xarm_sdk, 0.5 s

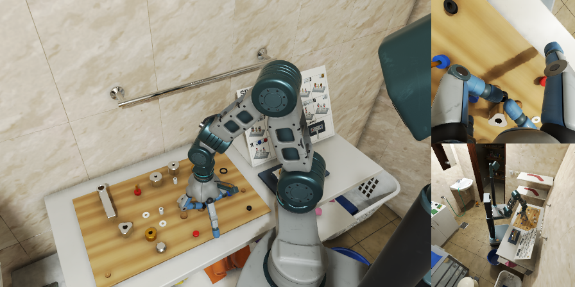R 386 -109 38, 0 0 -100, 62 78 0, 8, tips 0 -13 126, 102 0 154, 0 14 126, -105 0 152. Base. Camera 55 463 916, 34 -66 -67, -88 -47 2
arm.set_servo_cartesian([385.8, -109.0, 37.6, 179.9, 0.1, 141.4])
arm.set_gripper_position(44)
arm.move_thumb(0.0, -13.5, 126.2)
arm.move_index(102.5, 0.0, 153.7)
arm.move_middle(0.0, 13.9, 126.4)
arm.move_ring(-105.0, 0.0, 152.5)
base.move(0.0, 0.0, 0.0)

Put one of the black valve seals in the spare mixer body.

arm.set_servo_cartesian([350.1, -164.5, 55.8, 180.0, 0.1, 136.2])
arm.set_gripper_position(33)
arm.move_thumb(0.0, -12.7, 125.9)
arm.move_index(102.3, 0.0, 153.8)
arm.move_middle(0.0, 12.5, 125.3)
arm.move_ring(-102.0, 0.0, 153.1)
base.move(0.3, 0.0, 0.0)
